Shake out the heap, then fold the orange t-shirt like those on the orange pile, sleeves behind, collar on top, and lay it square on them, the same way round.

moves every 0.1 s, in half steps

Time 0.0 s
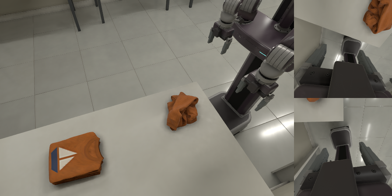C555 R594668452500600501450499587094e624559488 L605661361500600500451500587094e652568398

R501498501 L501498501
L490484499496502507500
L471460493492508517500
L460444488489510525500
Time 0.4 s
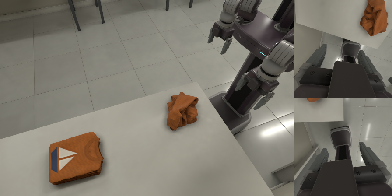C555 R594668452500600501450499587094e625559488 L600656359492600497455499589094e654567399

L458440487487510526500
L458442487487512526500
L455440487487512526500
L457442488489510528500
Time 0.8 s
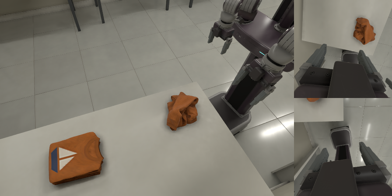C555 R594668452500600501450499587094e624559488 L591643356472595489462499593094e658563402

L457440488489510528500
L470456492490508520500
L489480498
L499494501
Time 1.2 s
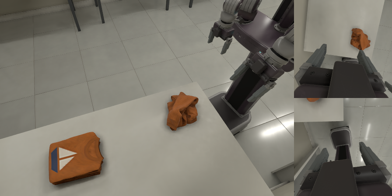C555 R594668452500600501450499587094e624559488 L585636354461591486466500594094e660562404

hold
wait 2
L503498503
L504498504
hold
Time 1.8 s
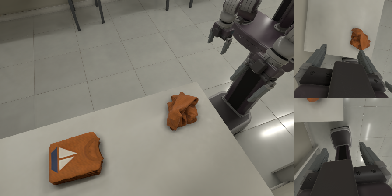C555 R594668452500600501450499587094e624559488 L586636354460591486466500594094e660562404

hold
L497502503500500500496
L476530508503494497500
L453562514505488494493
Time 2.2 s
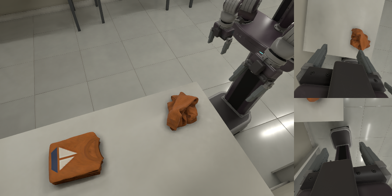C555 R595668452500600501450499587094e624559488 L584639355462591486465500594090e658563403

L440576516505486491500
L440574516504486493496
L440574516504486493500
L443574516505486494495
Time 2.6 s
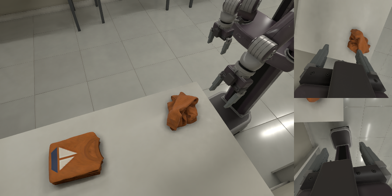C555 R594668452500600501450499587094e625559488 L570655358469594486455499589081e643574399

L441576517505486494500
L441576517504486493496
L441576517504486493500
L443574516505486494496
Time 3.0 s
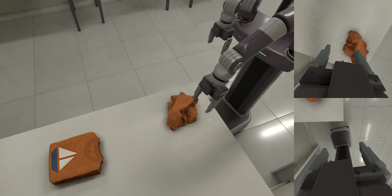C555 R594668452500600501450499587094e625559488 L557673362477596486445499584072e628590397

L450566514504488496500
L455556511504490496500
L462548512503492497496
L481528507
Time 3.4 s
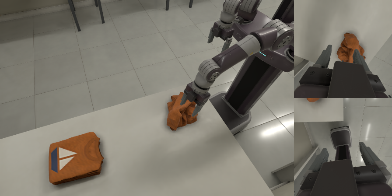C555 R594668452500600501450499587094e625559488 L547686364483598488439499579064e618609397

hold
L503498503
L503498503500500500500
hold
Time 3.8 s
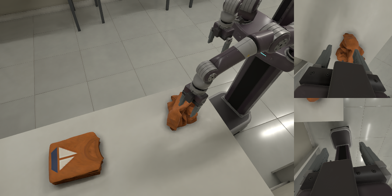C555 R595668452500600501450499587094e625559488 L546687365483598488438499579064e618611397

hold
R481494536493494507500
R461486570488486516500
R456482585485484519500
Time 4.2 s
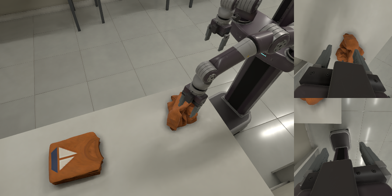C555 R590667459495600496446501584094e627557494 L546687364483598488438499579064e617611397

R454482585487484521500
R454484582487484521500
R455484580487482521500
R454482582488482522500
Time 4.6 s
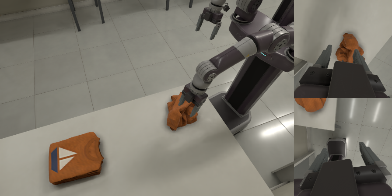C555 R580663477483597482435503576094e633555505 L546687365483598488438499579064e617611397

R456482579490486520500
R473488551494492513500
R493496520
hold
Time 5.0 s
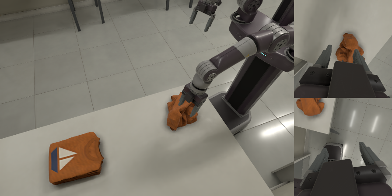C555 R574661487476594475430501571094e635556508 L546687365483598488438499579064e617611397

hold
R501498501501500501500
R501498501
hold
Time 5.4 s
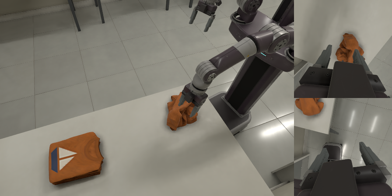C555 R574661487475594476430500571094e635556508 L546687365483598488438499579064e617611397

L503498503 B500501500
L504498504 B501502499
L504498504 B502502499
L504498504500498500500 B502503499
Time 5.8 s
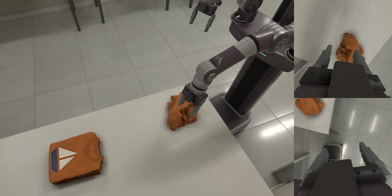C555 R574661487475594476430500572094e635556507 L546687365483598488439499579064e617610397

L503498505 B502504499
L506496508 B503505498
L509496508 B504505497
L508498509 B504506497
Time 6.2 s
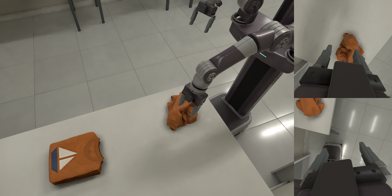C555 R574661485475594476431500572094e635556505 L546687365483598488438499579064e617608396

L506500511500498500500 B504507497
L508498512 B504507497
L511498512 B505508497
L509496514501498501500 B506509497
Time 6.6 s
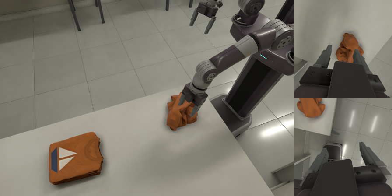C555 R574661482475594476431500573094e636556502 L546687365483598488438499579064e617605394

L509498516 B506509496
L508498515500498500500 B506510496
L509498516 B507511495
L511498518500498500500 B507511495
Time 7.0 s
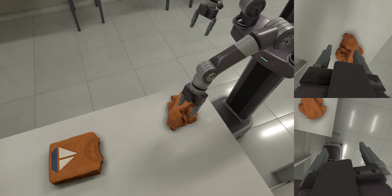C555 R573661478475594477432500573094e636556497 L546687365482598488438499579064e616602391

L511500518 B507511495
L511498521500498500500 B508512495
L513498522 B508512495
L512498519500498500500 B508513495
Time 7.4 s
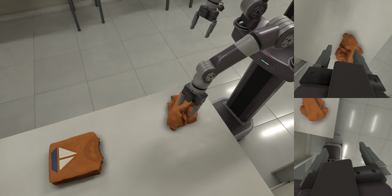C555 R573661475474594477433500574094e636556492 L546687365482598488438499579064e616599389

L514498520 B508513495
L513496522500498500500 B508513494
L513498522 B509514494
L511498523500498500500 B509514494
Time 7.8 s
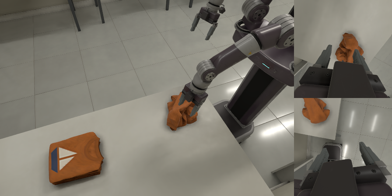C555 R573661469474594477435500576094e636556485 L546687365482598488439499579064e615596385

L513500522 B509514494
L513498522500498500500 B509514494
L514498523500496500500 B509515494
L514498523 B509515494
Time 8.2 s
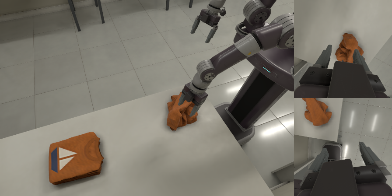C555 R572661463473594478436500577094e635556479 L546687365482598487438499579064e614593382

L514498523501498499500 B509514494
L511498523 B509514494
L513498525500498500500e503488511 B509515494
L513498522500496500500e503488511 B509514494
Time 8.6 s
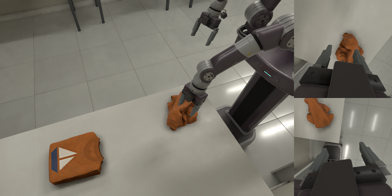C555 R572661458473594478437500578094e635556472 L546687365483598488439499579064e613591378

L513498522e503492511 B509514494
L513500522500498500500e505494512 B509514494
L513498522e506492511 B509514494
Re500502500 L513498522500498500500e501490511 B509513494
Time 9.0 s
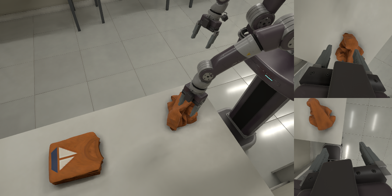C555 R571661452473594479439500579094e634556466 L546687365483598488438499579064e612589375

L511498521501498501500 B508513494
L512500519 B508513495
L514498520500498500500 B508513495
L511498518 B508512495
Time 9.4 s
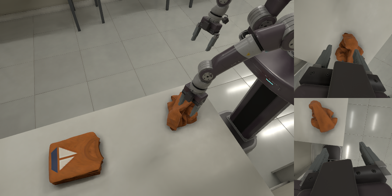C555 R570661447472594479440500580094e634556459 L546687365482598488439499579064e611587372

L510498519500498500500 B507511495
L510498519500498500500 B507511495
L509498516500498500500 B506510496
L511498515500498500500 B506510496
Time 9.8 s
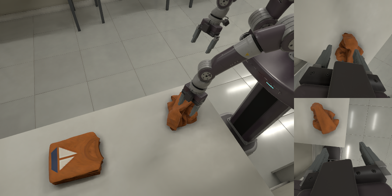C555 R570661444472594480441500581094e633556454 L546687366482598488439499579064e610586370

L511498515 B506510496
L509498514501498499500 B506509496
L508498512 B505508497
L506498511 B505507497
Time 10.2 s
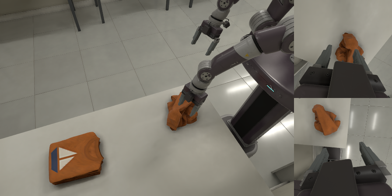C555 R569661440472594480442500582094e633556450 L546687365483598488438499579064e609586367

L508498509 B504507497
L508498509499498501500 B504506497
L508498509 B503505498
L506498508 B503505498
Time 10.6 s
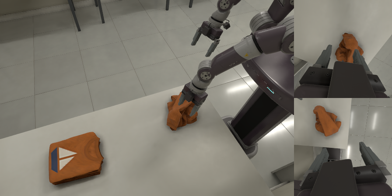C555 R569661437471594480443500582094e632556448 L546687365482598487438499579064e609585366

L505500507 B503504498
B502503499
L504498501 B501502499
B501502499
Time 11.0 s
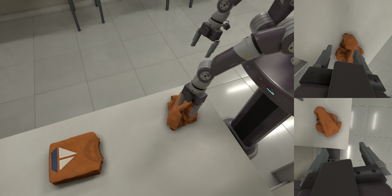C555 R568661436471594481443500582094e632556446 L546687365482598488439499579064e608585365

L503498503
hold
hold
hold
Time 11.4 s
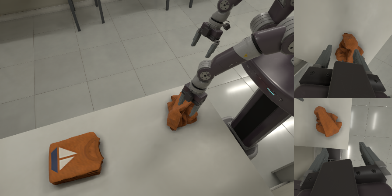C555 R568661436471594481443500582094e632556446 L546687366482598488439499579064e608585365

L500504500500500500495
L486530504504496496500
L471560506508492491500
L462576506509490490500
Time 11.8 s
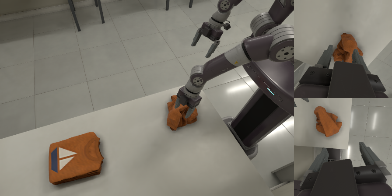C555 R568661436471594481443500582094e632556446 L541696366488599490436500576059e603592365

L462578506509490490500
L464576508509490490500
L466568508508490491500
L480542504507494495500
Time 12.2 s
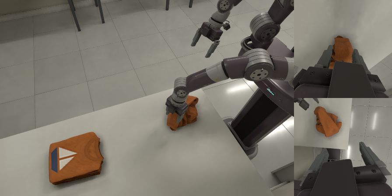C555 R568661436471594481443500582094e632556446 L534712368497600496430501571059e594614365

L494514500
hold
hold
hold
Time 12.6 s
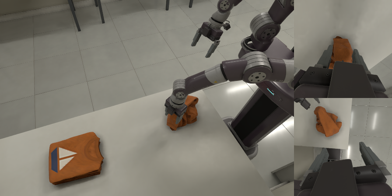C555 R568661436471594481443500582094e632556446 L533713368497600497430500571059e593617364

hold
hold
L500498497
hold
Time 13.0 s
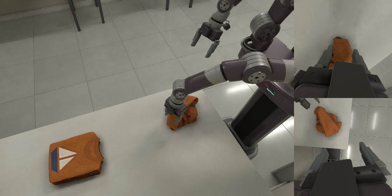C555 R568661436471594481443500582094e632556446 L533713368496600497430500571059e593617364

hold
hold
L500526503501494499500
L497556506503490497500
L495568506504490496500
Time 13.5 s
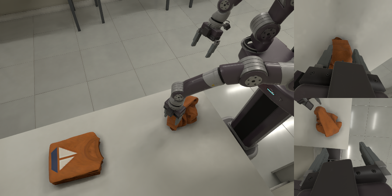C555 R568661436471594481443500582094e632556446 L533719369498600497427500569059e592624364

L495562506505490497500
L497538503
L500510500501498501500
hold
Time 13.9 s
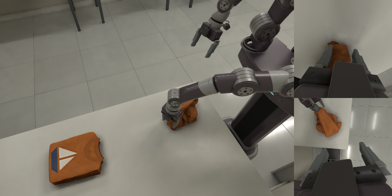C555 R568661436471594481443500582094e632556446 L531728369500600500424500565059e591635364

hold
hold
hold
L503502500
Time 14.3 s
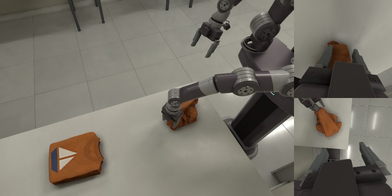C555 R568661436471594481443500582094e632556446 L531728369500600500424500565059e591635364

L503508500
L501510499
L501510499
L501508499
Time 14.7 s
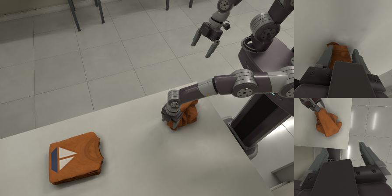C555 R568661436471594481443500582094e632556446 L531730369500600500424500565059e591638364

L503508500
L501508501
L500510500
L501510499
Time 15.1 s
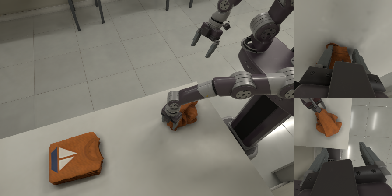C555 R568661436471594481443500582094e632556446 L531732370500600500424500565059e592641364

L503510500
L504510498
L504510498
L503498500
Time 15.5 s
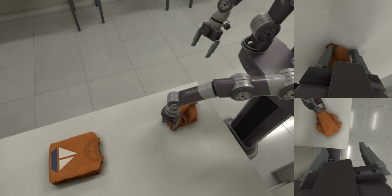C555 R568661436471594481443500582094e632556446 L531734370500600500424500565059e592643364

hold
L501500499
hold
hold
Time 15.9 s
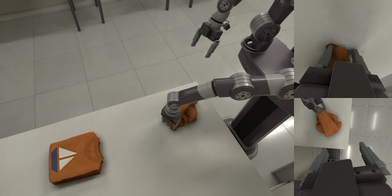C555 R568661436471594481443500582094e632556446 L531733370500600500424500565059e592642364

hold
L501496499500500500490
L503492497500500500478
hold
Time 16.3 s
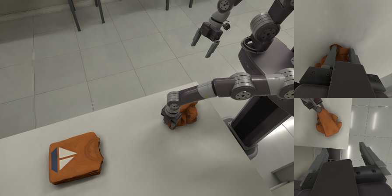C555 R568661436471594481443500582094e632556446 L531733369500600500424500565037e592642364

L503496500
hold
hold
L501498499500500500490
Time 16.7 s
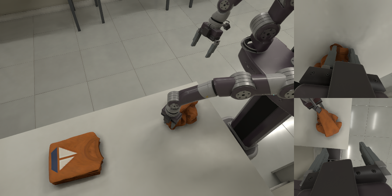C555 R568661436471594481443500582094e632556446 L531732369500600500424500565037e592641364

L501498499500500500490
L503498500500500500496
hold
hold
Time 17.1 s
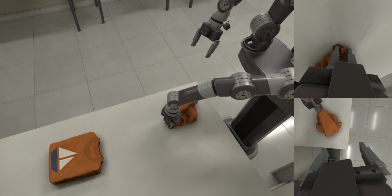C555 R568661436471594481443500582094e632556446 L531732370500600500424501565023e592641364

hold
L501498499500500500490
hold
L503498500501500501497
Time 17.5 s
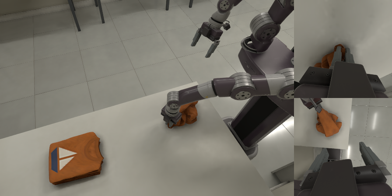C555 R568661436471594481443500582094e632556446 L531732369500600500424500565011e592642364

hold
hold
hold
L501498499499500501494
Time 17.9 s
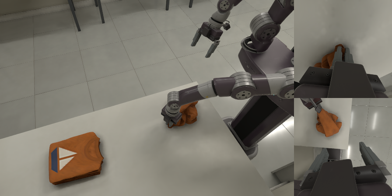C555 R568661436471594481443500582094e632556446 L531732370500600500424500565005e592641364

L501498499499500501494
hold
hold
hold
L504498498500500500490
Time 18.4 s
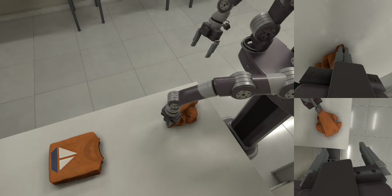C555 R568661436471594481443500582094e632556446 L531732369500600500424500565005e592641364

hold
hold
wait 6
L508462497496504504500
L515424495493510507500
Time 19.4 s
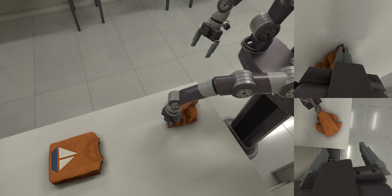C555 R568661436471594481443500582094e632556446 L532730369498600498425500566005e591635364

L520406496492514509500
L521406495489514509500
L519408493489514509500
L518408492491514508500
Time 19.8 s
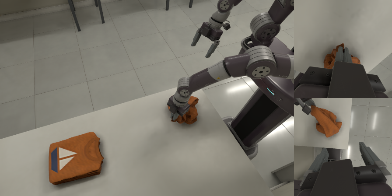C555 R568661436471594481443500582094e632556446 L535710368490599492432499573005e595609366

L518408492491514508500
L518406495491514508500
L518408495491514510500
L518408492491514510500
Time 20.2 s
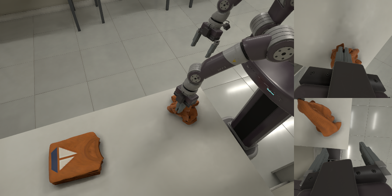C555 R568661436471594481443500582094e632556446 L539691367481597487440499580005e604591366

L512406487491512513500
L507404480491512516500
L506402476492512517500
L506400476492512517500
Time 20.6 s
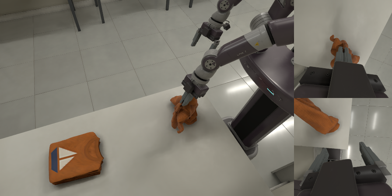C555 R568661436471594481443500582094e632556446 L540670363469594484448497586005e615577364

L504402477491512519500
L504402477491512519500
L504400477491512519500
L504402477492512517500
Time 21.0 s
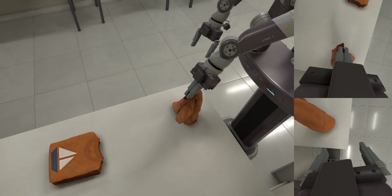C555 R568661436471594481443500582094e632556446 L541649359454587482457496590005e629566362

L504404477492512517500
L504402477491512519500
L507402477491512519500
L507402480492512517500
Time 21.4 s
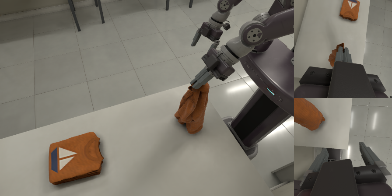C555 R568661436471594481443500582094e632556446 L541628354440578482466496594004e641558359

L506402478492512517500
L506404478491512519500
L505404480493512520500
L505402480493512520500
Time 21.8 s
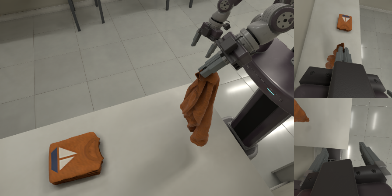C555 R568661436471594481443500582094e632556446 L542609350430569483474498597004e652555357

L506400478491512519500
L506408481492510517500
L505442488495506512500
L503480497499502504500
